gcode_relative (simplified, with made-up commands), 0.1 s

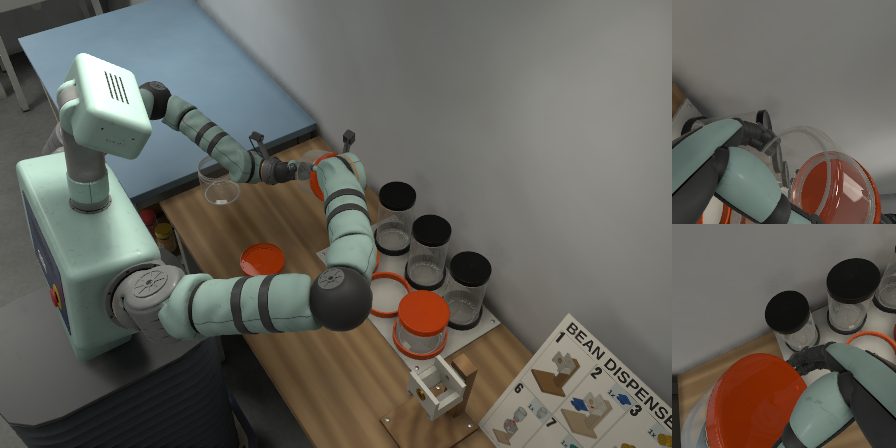R 524 -74 263, 1 89 -46, 60 -37 -71, 81, tips 6 -22 98, 20 90 102, 5 90 106. L 521 2 226, 0 -86 51, -90 22 37, 81, tips 19 14 102, 17 -93 101, 2 -91 104. Base. Camera 7 -872 1173, 37 57 -74, 84 -54 0

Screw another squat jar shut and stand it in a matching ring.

T1 G91 G1 X-0.8 Y-1.0 Z-0.1 A-0.1 B3.4 C-1.9 S80.6
T1 M100 (thumb) 1.8 -0.2 0.0
T1 M100 (index) -1.0 -0.1 0.0
T1 M100 (middle) -1.0 0.8 -0.9
T2 G91 G1 X0.0 Y0.0 Z0.0 A0.0 B0.0 C0.0 S78.2
